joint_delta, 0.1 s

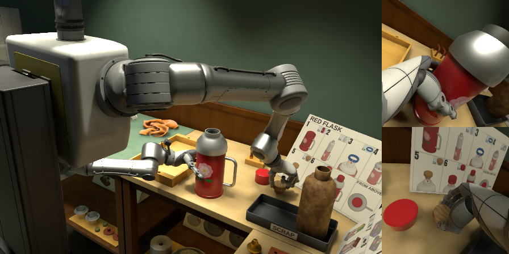R joints 79 40 -119 68 -130 40 -48, 729 -295 45, 17 17 -97, 70 -71 0, 44, tips 14 20 134, 28 81 135, 6 80 135, -11 44 65. L joints 6 14 -47 94 -19 -16 111, 549 -73 101, 19 -92 -34, -98 -20 0, 104, tips 9 11 132, 25 -111 134, 7 -111 136, -10 -109 132. Torso joints 851. Base. Camera -387 -760 752, 71 59 -38, 65 -76 3

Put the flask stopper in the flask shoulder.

R534528500552509518495485t505545483i496475493m500477492r500501497 L499499501500498500499487t500459501i498537502m499521500r500508501 B500500500
